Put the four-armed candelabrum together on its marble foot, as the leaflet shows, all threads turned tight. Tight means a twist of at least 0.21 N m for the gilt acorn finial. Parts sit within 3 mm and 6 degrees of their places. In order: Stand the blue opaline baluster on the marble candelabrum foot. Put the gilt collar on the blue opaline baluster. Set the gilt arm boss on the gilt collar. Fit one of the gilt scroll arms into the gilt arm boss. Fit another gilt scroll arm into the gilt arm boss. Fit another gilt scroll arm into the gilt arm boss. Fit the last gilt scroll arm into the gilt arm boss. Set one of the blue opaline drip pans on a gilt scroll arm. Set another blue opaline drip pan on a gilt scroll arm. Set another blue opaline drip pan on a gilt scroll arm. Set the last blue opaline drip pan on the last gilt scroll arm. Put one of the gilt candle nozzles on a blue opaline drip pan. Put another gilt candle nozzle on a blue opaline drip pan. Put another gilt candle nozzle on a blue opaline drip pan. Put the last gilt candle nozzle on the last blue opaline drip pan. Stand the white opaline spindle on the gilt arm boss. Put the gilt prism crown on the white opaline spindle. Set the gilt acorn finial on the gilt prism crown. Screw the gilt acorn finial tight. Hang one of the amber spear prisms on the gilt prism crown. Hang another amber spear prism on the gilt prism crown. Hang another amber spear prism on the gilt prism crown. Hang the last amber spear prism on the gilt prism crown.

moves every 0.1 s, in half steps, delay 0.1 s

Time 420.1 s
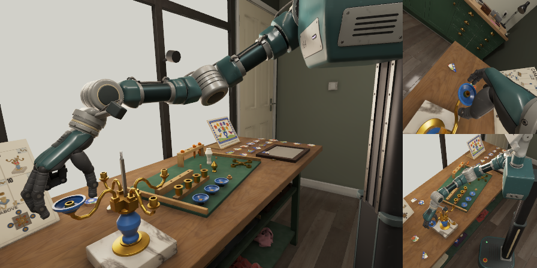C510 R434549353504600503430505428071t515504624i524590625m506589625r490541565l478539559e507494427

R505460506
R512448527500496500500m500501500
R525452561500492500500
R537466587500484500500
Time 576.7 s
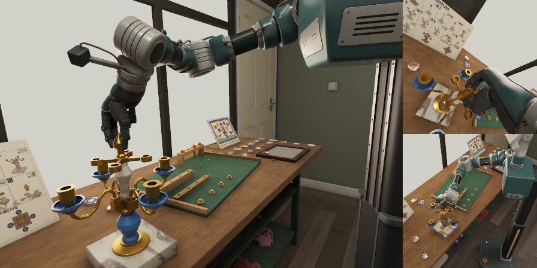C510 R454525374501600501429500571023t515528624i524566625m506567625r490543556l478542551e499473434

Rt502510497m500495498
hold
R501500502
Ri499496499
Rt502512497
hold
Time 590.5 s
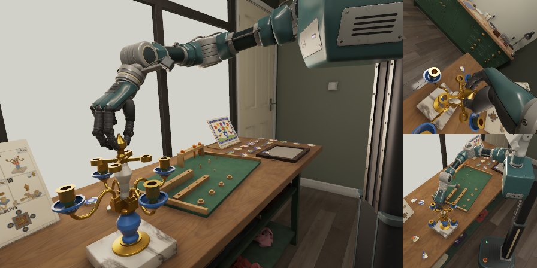C510 R454525375501600501441501419023t513528624i523566625m506566625r490541557l479541552e508463464

R504500498501578502500
R501500497502588499500r500502499
R501500497502596499500
R501500497503602501500
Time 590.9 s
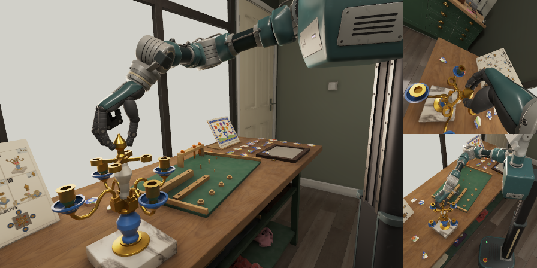C510 R454525375502600500405502469023t514529624i523566625m506567625r490543556l478541551e507467460

R501500497503604501500e472524425
R499500498503606501500
R499500498503598501500
R501498497503580501500e484518427
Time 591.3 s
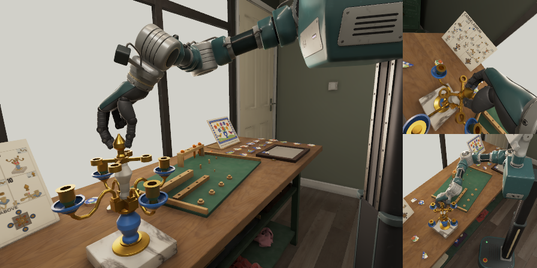C510 R454525374501600500409501542023t514529624i523566625m506567625r490543556l478541551e501473443

R502498499504556500500
R502498499504528498500
R502498499502510499500
Rt504515496i499492498
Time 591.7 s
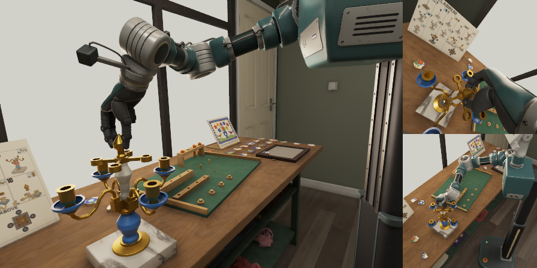C510 R454525374501600500423501564023t514529624i523566625m506567625r490543556l478541551e500474436

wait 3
R500498500
hold
hold
R499498498t501510498i499495499m499495499
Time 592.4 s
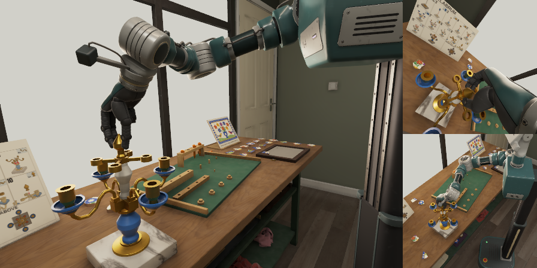C510 R454525374501600501423500564024t515527625i524566625m506566625r490543556l478541551e500474436

Rt500502500i500499500m500499500
Rt500499500i500501500m500501500
Ri500502500m501502500
Rt501499500i500503500m500503500
Rt501499500i500503500m500503500
Rt501495499i500504500m500504500r500499502l500499502
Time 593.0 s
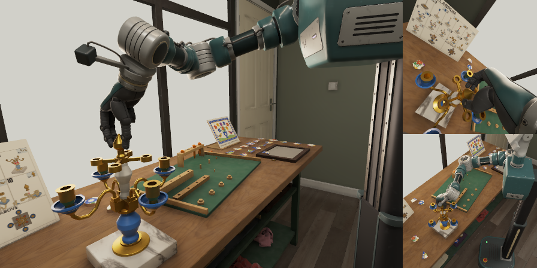C510 R453525374501600501423500564029t514525625i524569625m506569625r490543556l478541551e500474436

Rt501495499r500497503l501497503
Rt500497500i500502500r500499505l500499505
Ri500501500m500501500r500499503l500499503
R504500498500490500500
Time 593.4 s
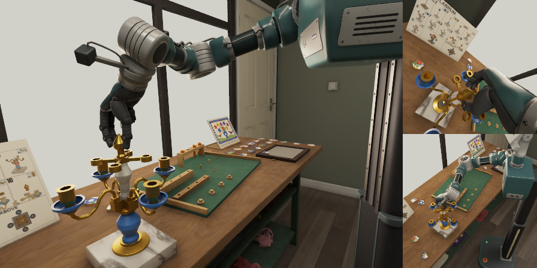C510 R453525374501600501423500564037t515520624i524572625m506572625r490541560l478539555e500474436

R504500500500464500500r500500502l501500502
R503500501500436500500r500500502
R503500501500412500500r500500502e516474578
R503500501500400500500r500500502l500500502
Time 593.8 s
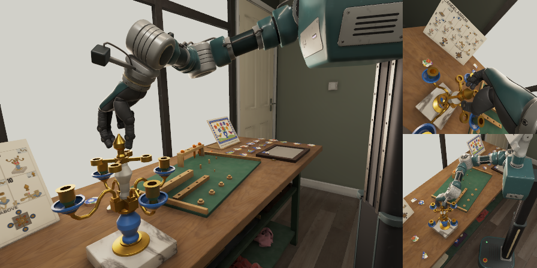C510 R454525374501600501406501535037t515520625i524572625m506573625r490541563l479539557e502471447

R502498499498396501500r500500502
R504500498498396501500r500500502e526472572
R503498496498402501500
R502498495499410498500r500499501e510460533
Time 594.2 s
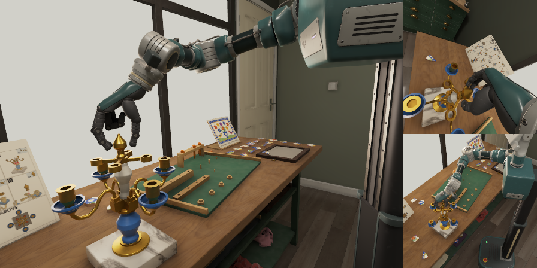C510 R454525375501600502408501461037t515520625i524572625m506573625r490541565l478539559e507465462

R500498496499418498500
R498496496498426501500
R501498497498430501500
R502498499498430501500
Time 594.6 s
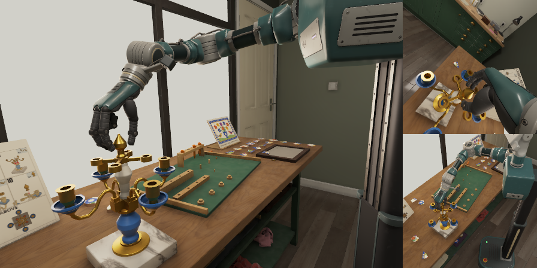C510 R454525375501600502446502416037t515520625i524572625m506573625r490540566l478539559e508461463

R501500497498426501500
R501500497500422500500e488550459
R503500496502412499500
R503502496500402500500
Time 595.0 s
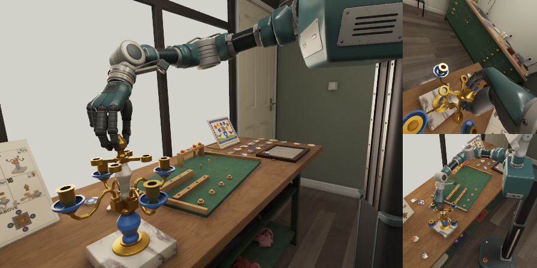C510 R454525375500600501499501400037t515520625i524572625m506573625r490540566l478539559e505469456

R503500496500396500500
R503500496500398500500
R503498496500416500500e471480402
R504498498503438501500
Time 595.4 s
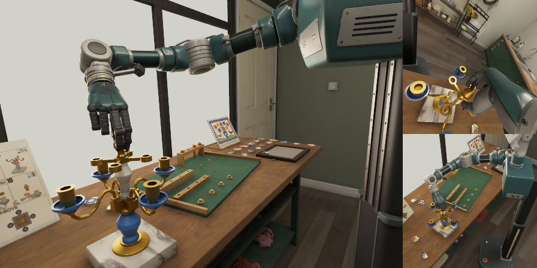C510 R453525374501600499566499425037t515520625i524572625m506573625r490540566l478539559e498468436

R503496501503466501500
hold
hold
hold
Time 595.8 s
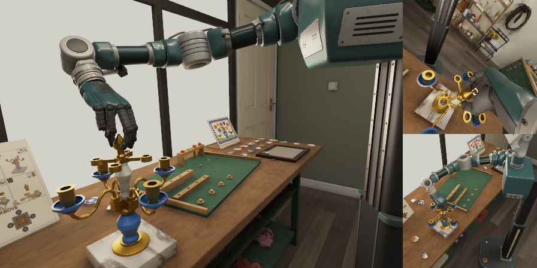C510 R454525375501600500581499441037t515520625i524572625m506573625r490540566l478539559e497467431

R502500499
hold
R504502498
hold
hold
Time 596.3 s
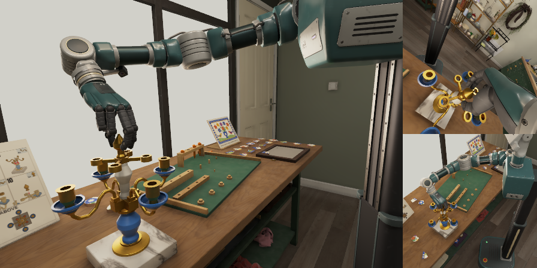C510 R453525375501600501580500440037t515520625i524572625m506573625r490540566l478539559e497467431

hold
R503498496501500502500t500506500i500495500m500495500
Rt500512500i500489500m500489500
Rt500509500i500491500m500492500
Rt500505498i500498499m500499499
